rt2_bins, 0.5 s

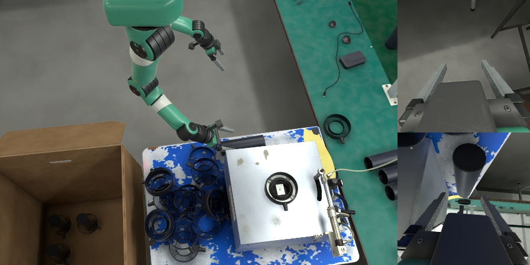R 270 -235 847, 75 13 -64, -17 98 0, 80. L 238 200 800, 48 0 -88, 0 -100 0, 80. Base. Camera 131 -884 2257, 0 44 -90, 100 1 0

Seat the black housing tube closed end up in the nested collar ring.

0 143 132 96 125 141 128 0 128 128 128 128 128 128 0 128 128 128
